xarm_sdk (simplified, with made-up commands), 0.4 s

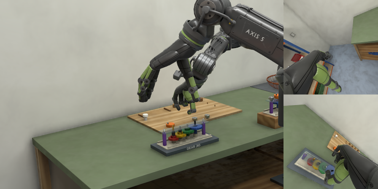R 455 -148 979, 1 1 -100, 77 -63 0, 34, tips 16 14 110, 15 82 112, 6 44 77, -10 41 66, -21 39 59. L 313 475 1224, 0 0 -100, -100 0 0, 96, tips 15 12 123, 21 -106 124, 4 -106 125, -13 -107 122, -28 -104 102. Base. Camera 6 1472 1517, 34 -90 -26, -94 -34 -6
right.set_servo_cartesian([454.6, -148.2, 979.3, -179.9, -0.8, 50.7])
right.set_gripper_position(302)
right.move_thumb(15.8, 13.6, 109.9)
right.move_index(15.4, 81.8, 112.1)
right.move_middle(6.3, 43.6, 76.7)
right.move_ring(-9.6, 40.5, 65.5)
right.move_little(-21.3, 38.7, 59.2)
left.set_servo_cartesian([312.6, 475.4, 1223.8, 179.9, -0.1, -90.0])
left.set_gripper_position(850)
left.move_thumb(15.0, 12.0, 123.1)
left.move_index(21.1, -105.6, 124.2)
left.move_middle(4.0, -106.2, 125.3)
left.move_ring(-12.6, -106.9, 121.5)
left.move_little(-28.2, -104.4, 102.2)
base.move(0.0, 0.0, 0.0)

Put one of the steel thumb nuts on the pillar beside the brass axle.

right.set_servo_cartesian([454.6, -148.1, 979.3, -179.9, -0.8, 50.7])
right.set_gripper_position(850)
right.move_thumb(15.7, -11.1, 123.3)
right.move_index(22.9, 104.5, 124.5)
right.move_middle(6.6, 102.5, 125.3)
right.move_ring(-9.6, 40.2, 65.4)
right.move_little(-20.8, 38.8, 59.1)
left.set_servo_cartesian([312.5, 475.5, 1223.7, 180.0, 0.0, -90.0])
base.move(0.0, -0.1, 0.0)
